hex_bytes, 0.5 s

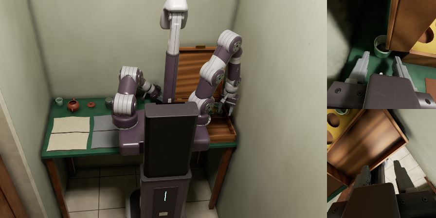R 418 1139 1299, -1 100 -1, 92 1 -39, 51. L 90 1315 1605, 78 62 10, 13 0 -99, 51. Base. Camera 1350, 4 66 75, 100 -6 0

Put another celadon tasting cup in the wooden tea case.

80080080080080080074A8217FB89B800800800752800800800
